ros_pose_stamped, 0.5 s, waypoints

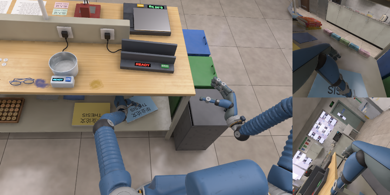R 677 -238 593, 62 79 -2, 79 -62 -2, 154, tips 26 -17 196, 37 167 199, 7 168 200, -22 168 194. L 914 217 100, 48 -60 -64, -74 -67 6, 154, tips 27 17 196, 37 -167 198, 7 -168 200, -22 -169 194. Camera -45 301 1633, 53 -12 -84, -5 -99 10
right_pose: {position: {x: 0.6773, y: -0.2378, z: 0.5930}, orientation: {x: -0.645, y: -0.305, z: -0.627, w: 0.312}}
right_gripper: {position: 0.1536}
right_thumb: {thumb_x: 0.0263, thumb_y: -0.0173, thumb_z: 0.1964}
right_index: {index_x: 0.0371, index_y: 0.1670, index_z: 0.1985}
right_middle: {middle_x: 0.0070, middle_y: 0.1678, middle_z: 0.1996}
right_ring: {ring_x: -0.0221, ring_y: 0.1684, ring_z: 0.1937}
left_pose: {position: {x: 0.9136, y: 0.2173, z: 0.0997}, orientation: {x: 0.832, y: -0.357, z: 0.374, w: 0.199}}
left_gripper: {position: 0.1536}
left_thumb: {thumb_x: 0.0265, thumb_y: 0.0174, thumb_z: 0.1964}
left_index: {index_x: 0.0371, index_y: -0.1671, index_z: 0.1985}
left_middle: {middle_x: 0.0070, middle_y: -0.1678, middle_z: 0.1995}
left_ring: {ring_x: -0.0220, ring_y: -0.1686, ring_z: 0.1936}

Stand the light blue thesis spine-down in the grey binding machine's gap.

right_pose: {position: {x: 0.6773, y: -0.2374, z: 0.5933}, orientation: {x: -0.644, y: -0.306, z: -0.628, w: 0.313}}
left_pose: {position: {x: 0.8909, y: 0.2077, z: 0.0585}, orientation: {x: 0.848, y: -0.320, z: 0.384, w: 0.176}}
left_thumb: {thumb_x: 0.0264, thumb_y: 0.0173, thumb_z: 0.1964}
left_index: {index_x: 0.0371, index_y: -0.1670, index_z: 0.1985}
left_middle: {middle_x: 0.0070, middle_y: -0.1676, middle_z: 0.1996}
left_ring: {ring_x: -0.0221, ring_y: -0.1686, ring_z: 0.1936}
